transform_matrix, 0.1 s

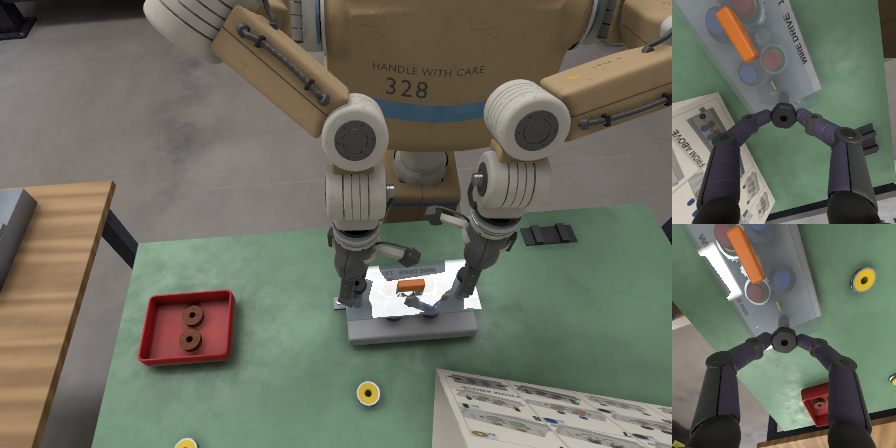R 392 -150 109, 0 0 -100, 94 -35 0, 25, tips 0 -21 145, 0 21 146. L 375 29 108, 0 0 -100, -94 34 0, 25, tips 0 21 146, 0 -21 147. Base. Camera 702 -147 731, -56 -5 -82, -3 100 -5
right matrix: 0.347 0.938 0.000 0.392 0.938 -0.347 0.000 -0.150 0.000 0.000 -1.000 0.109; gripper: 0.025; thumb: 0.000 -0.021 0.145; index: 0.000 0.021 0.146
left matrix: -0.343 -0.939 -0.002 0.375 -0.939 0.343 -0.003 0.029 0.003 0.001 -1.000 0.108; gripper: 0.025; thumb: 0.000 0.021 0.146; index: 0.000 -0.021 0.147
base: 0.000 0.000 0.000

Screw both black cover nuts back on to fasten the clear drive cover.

right matrix: 0.347 0.938 -0.001 0.392 0.938 -0.347 0.000 -0.149 0.000 -0.001 -1.000 0.103; gripper: 0.010; thumb: 0.000 -0.005 0.139; index: 0.000 -0.003 0.137
left matrix: -0.343 -0.939 -0.001 0.376 -0.939 0.343 -0.002 0.029 0.003 0.000 -1.000 0.103; gripper: 0.010; thumb: 0.000 0.005 0.140; index: 0.000 0.003 0.137
